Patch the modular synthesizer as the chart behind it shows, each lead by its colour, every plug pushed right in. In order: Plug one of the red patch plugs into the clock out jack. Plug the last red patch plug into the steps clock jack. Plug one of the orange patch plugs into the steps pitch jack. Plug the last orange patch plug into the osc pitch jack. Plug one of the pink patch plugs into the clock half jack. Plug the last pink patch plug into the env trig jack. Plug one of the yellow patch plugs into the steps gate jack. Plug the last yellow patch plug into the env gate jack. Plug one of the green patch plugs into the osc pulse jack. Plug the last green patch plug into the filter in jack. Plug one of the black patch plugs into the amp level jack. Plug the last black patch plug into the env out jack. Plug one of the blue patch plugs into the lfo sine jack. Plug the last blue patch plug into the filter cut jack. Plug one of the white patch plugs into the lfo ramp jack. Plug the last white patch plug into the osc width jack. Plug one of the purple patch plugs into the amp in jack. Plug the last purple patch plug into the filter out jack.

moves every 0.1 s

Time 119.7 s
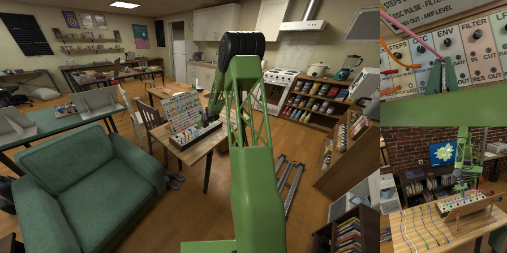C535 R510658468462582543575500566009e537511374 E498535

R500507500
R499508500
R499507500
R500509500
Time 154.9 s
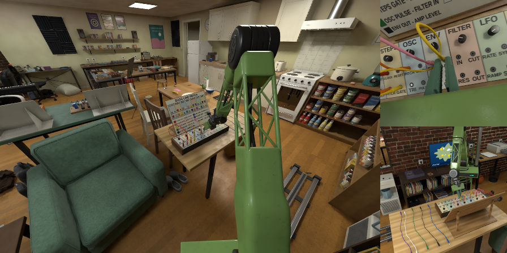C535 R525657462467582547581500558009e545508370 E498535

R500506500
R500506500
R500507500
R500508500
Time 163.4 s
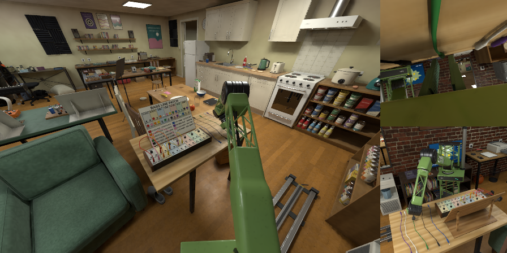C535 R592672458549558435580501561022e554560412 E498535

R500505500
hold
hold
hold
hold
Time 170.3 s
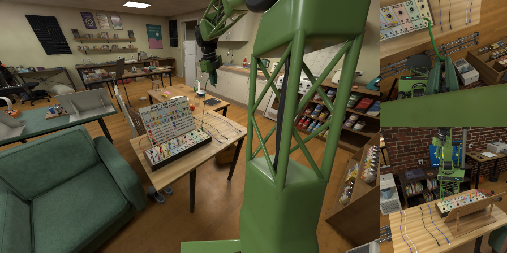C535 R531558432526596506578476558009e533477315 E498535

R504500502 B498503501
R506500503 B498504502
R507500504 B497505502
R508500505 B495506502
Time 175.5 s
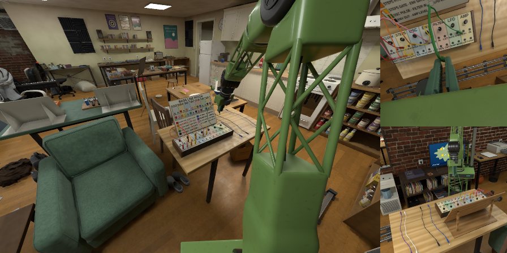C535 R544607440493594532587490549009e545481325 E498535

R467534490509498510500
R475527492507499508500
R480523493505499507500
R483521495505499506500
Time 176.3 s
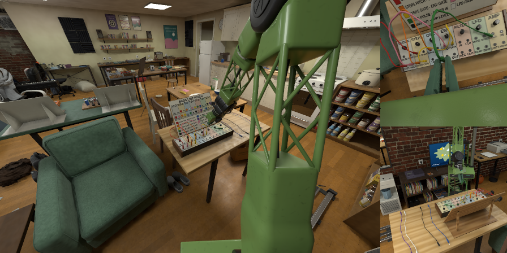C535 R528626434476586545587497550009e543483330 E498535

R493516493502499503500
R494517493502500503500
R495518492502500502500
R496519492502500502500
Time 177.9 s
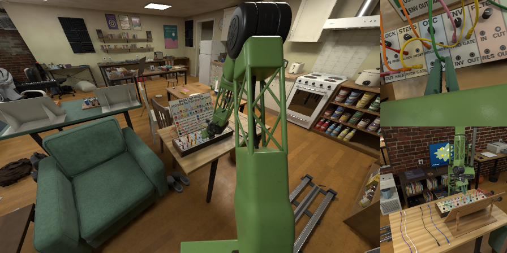C535 R520656435471582550587500550009e539498357 E498535

hold
hold
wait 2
R501500500
hold
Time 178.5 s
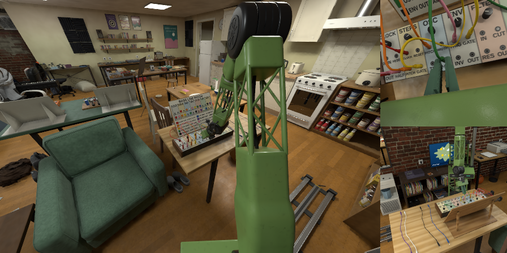C535 R520656434471582550587500550009e539498357 E498535

hold
hold
hold
R500501500
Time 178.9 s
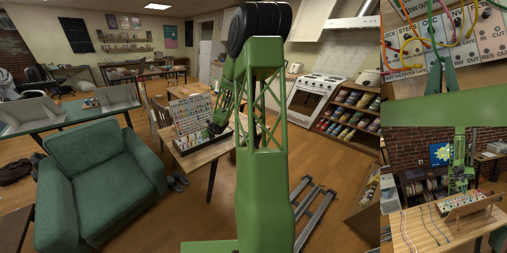C535 R520656434471582550587500550009e539498357 E498535

R499503500
R499504500
R500505500
R501505500
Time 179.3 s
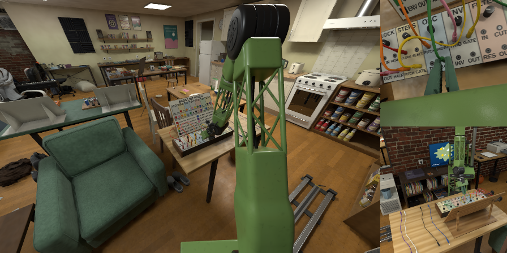C535 R520657434471582550587500550009e539499358 E498535

R500505501
R500506500
R500507500
R500508501
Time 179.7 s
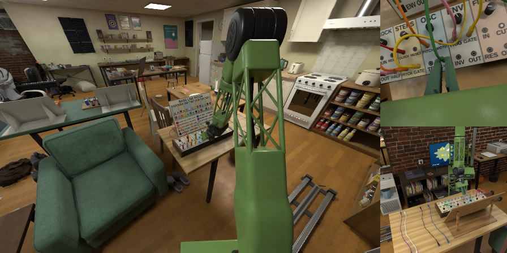C535 R520659434471582550587500550009e539500360 E498535

R500508500
R500509500
hold
R500500500500500500500
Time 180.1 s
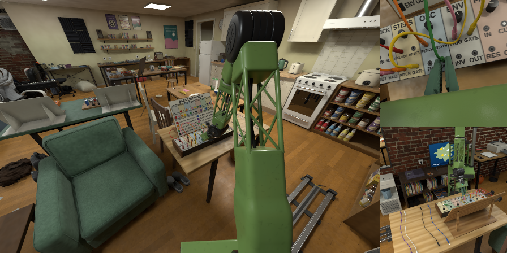C535 R520661435471581550587500550009e539501361 E498535

hold
hold
hold
hold
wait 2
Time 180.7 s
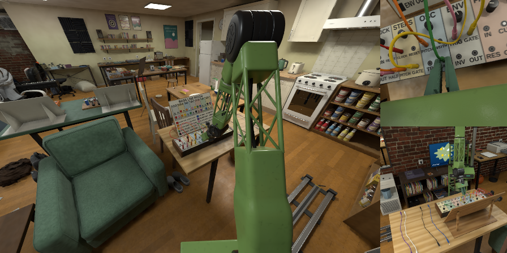C535 R520660434471581550587500550009e539501361 E498535

R500500501499500500510
R500500501499500500509
hold
hold
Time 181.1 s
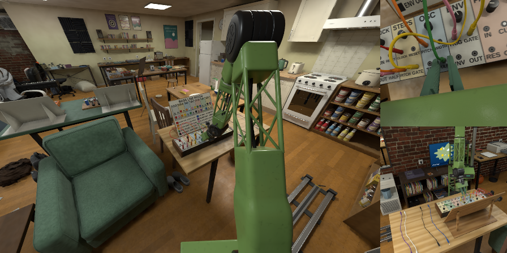C535 R520660435471582550587500550018e539501361 E498535

R500500499
R502497497
R503491495
R507482490499499499500
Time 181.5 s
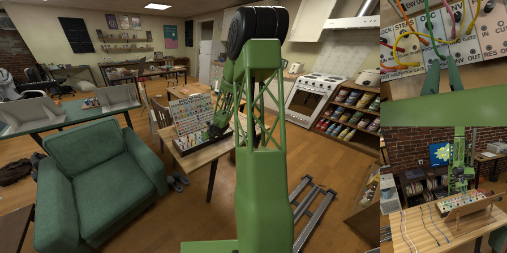C535 R521658433471582549586500550018e540499359 E498535

R510476486499499499504
R512475487498498497500
R512480491497496494500
R510486497496495493500
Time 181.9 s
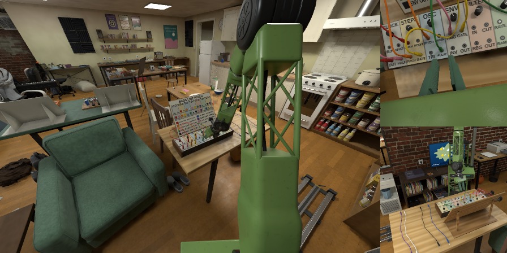C535 R526648428474585545584497554022e542492348 E498535

R508492502496495493500
R507498505497496493500
R505499506497496494500
R505500505497496495500
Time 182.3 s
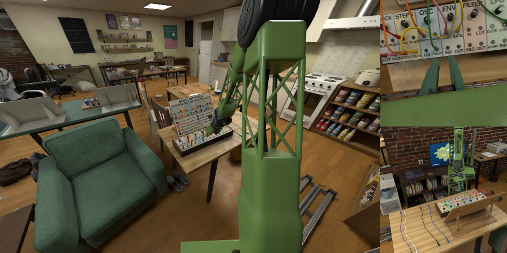C535 R528646430479590539580492560022e542491345 E498535

R505500506497496495500
R504500505497496495500
R504500505498497494500
R504500506498497494500
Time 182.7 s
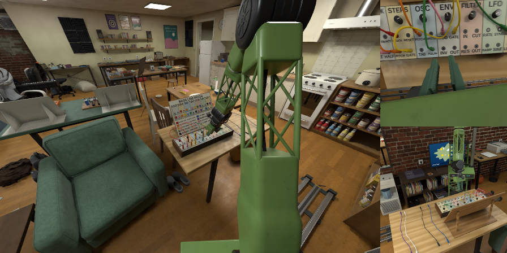C535 R530646432484592535576489564022e541491347 E498535

R504501506498496495500
R505501507497496494500
R505501507497496494500
R505500508497495493500
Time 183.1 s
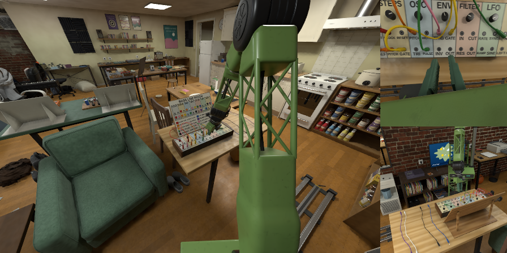C535 R533647435490595530570485570022e540492349 E498535

R506501509496494492500
R507501510495494491500
R509501513495492489500
R512501516494491486500
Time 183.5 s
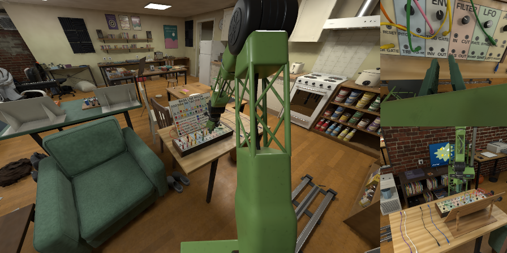C535 R536647440502597523559481578022e538495353 E498535

R513501518493490484500
R515501522491488482500
R517499525490486480500
R517499526490485479500
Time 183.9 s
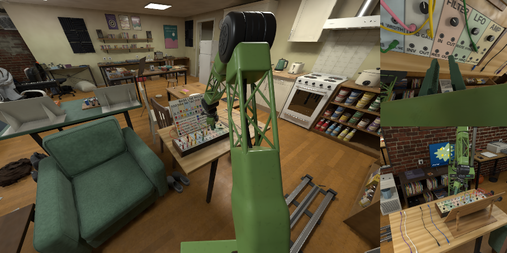C535 R543647450525596512538479590022e534501362 E498535

R517498526491485478500
R517499527490485478500
R517498527490486479500
R517497527490486479500
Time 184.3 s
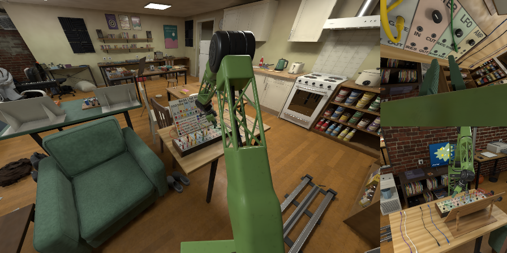C535 R550646460549587507514485598022e529511373 E498535

R515497526491486479500
R513498525491487481500
R512498521492489484500
R508499514495492488500
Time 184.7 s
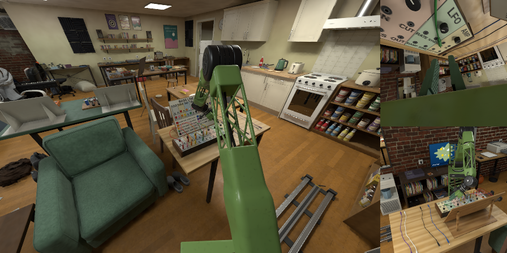C535 R557645472570571507491498600022e524521382 E498535

R504499508497495493500
R502499503499497497500
R501500501500499499500
hold
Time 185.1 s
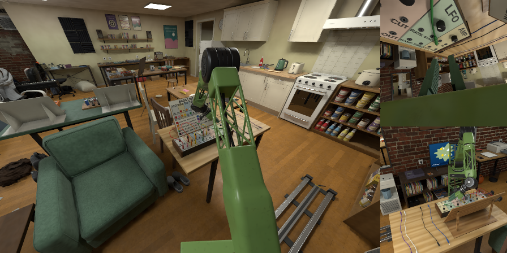C535 R557644473573568509488500599022e523523384 E498535

hold
hold
R505505498500501498500
R510510497500502496500
R516519496500503493500
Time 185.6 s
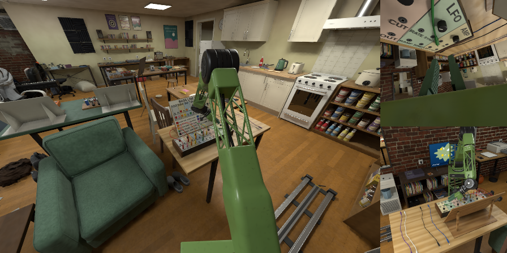C535 R559646473575565508489500599022e524524386 E498535

R519524495501503491500
R515526497501503493500
R509521497500502496500
R504515498
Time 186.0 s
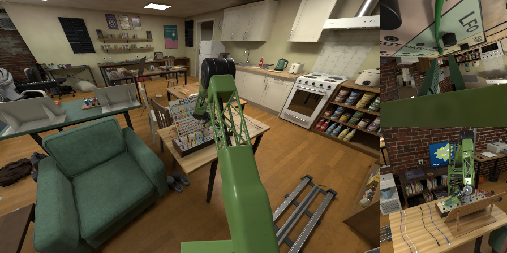C535 R566657471582558505494501600022e524532393 E498535

R501510499
hold
hold
hold
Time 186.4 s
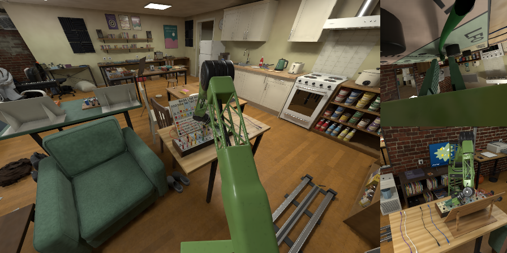C535 R566659471582557505494501600022e524534394 E498535

hold
R501502500501499500497
R501504501501498500478
hold
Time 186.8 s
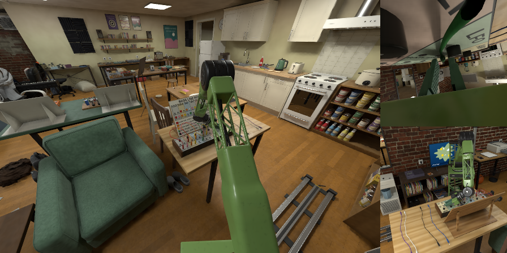C535 R566660471582557506493500600022e524534394 E498535

R500501500
hold
hold
hold
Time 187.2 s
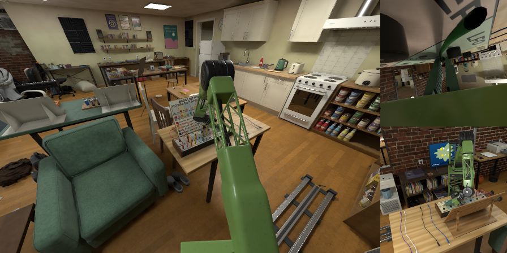C535 R566660471582557507492500600010e524534394 E498535

hold
hold
hold
hold
R500496500
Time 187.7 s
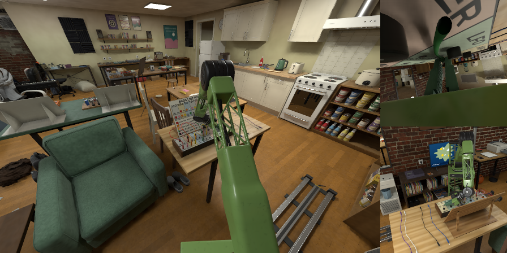C535 R566660471582557507492500600009e524534394 E498535

R500492500501501501500
R499487500502503504500
R498484499504505508500
R496483498507508514500
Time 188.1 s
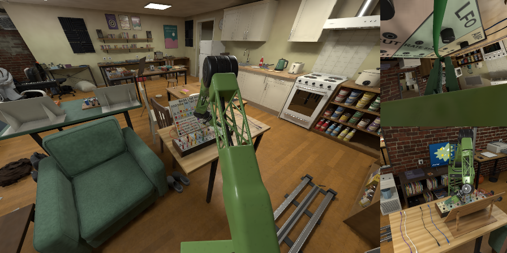C535 R566655471578562505496496600009e526530391 E498535

R494484496509510519500
R491490494510512521500
R487494491511513522500
R485497489511513523500
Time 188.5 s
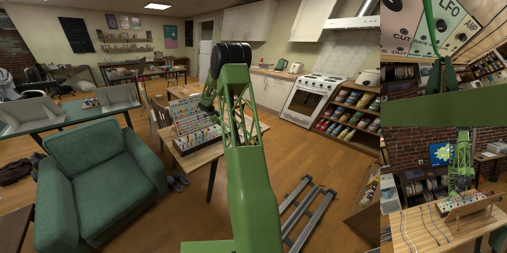C535 R561650468555584505520481596009e532519382 E498535

R484497488511513523500
R483498489511513523500
R482498489511513523500
R482497489511513523500
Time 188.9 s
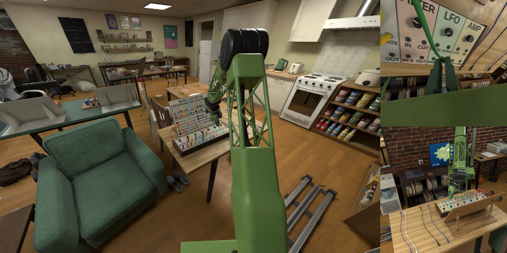C535 R553649463526596513545476586009e538510372 E498535

R483496489511513523500
R485497490510511521500
R487497491509510518500
R488497493508509516500
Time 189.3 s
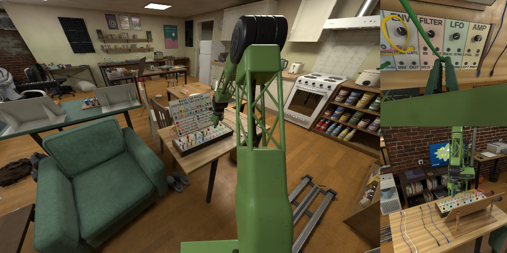C535 R547647459502597525565480573009e544503364 E498535

R490496494507508514500
R491497495506507512500
R492498495505506511500
R493497496505505510500
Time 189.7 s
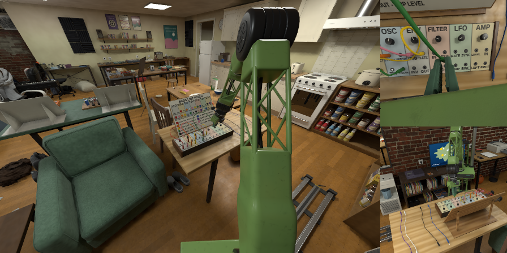C535 R544646457489594533575486565009e547500360 E498535

R494498497504505509500
R494499497504505508500
R494499498504504508500
R494499498504504508500
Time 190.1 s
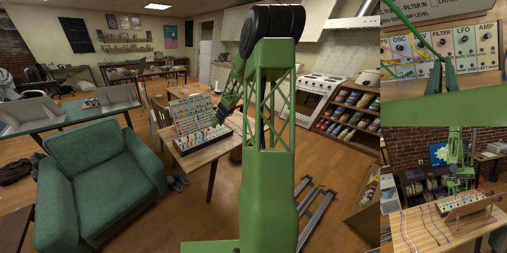C535 R541645456480589541581492558009e549499358 E498535

R494500498504505508500
R493501499504505508500
R492506500504504508500
R492511502504504507500
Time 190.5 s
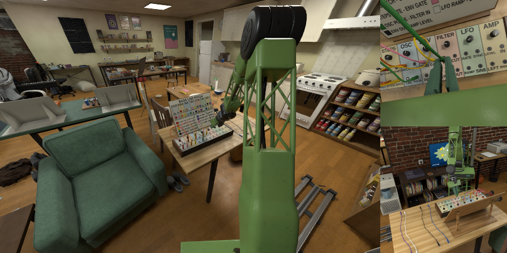C535 R538646455473584547585498553009e550499359 E498535

R494516504503503505500
R496519504
R498516504
R499510502
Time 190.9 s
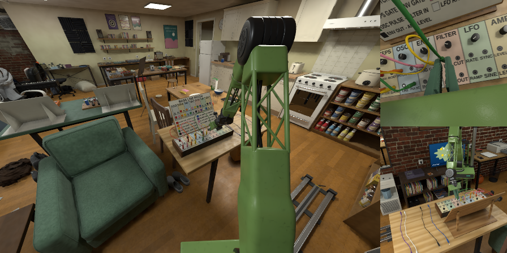C535 R536654457471582550586500550009e550504364 E498535

R500505500
R500502500
hold
hold
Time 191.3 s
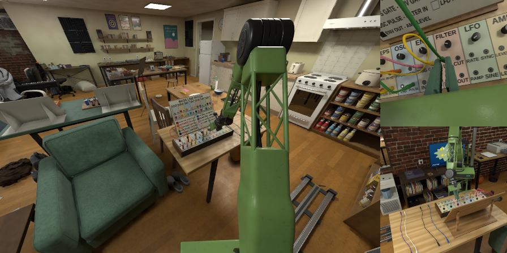C535 R536655457471582550586500550009e550504366 E498535

hold
R499502500
R499504500
R499506500
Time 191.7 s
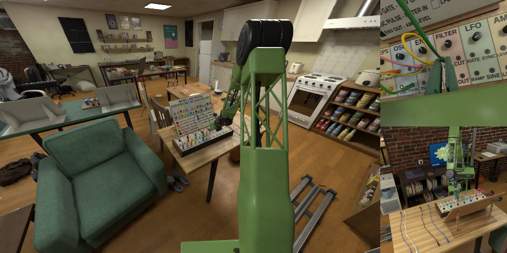C535 R536656457471582550586500550009e550505366 E498535

R500505499
R500505500
R500505500
R500507500
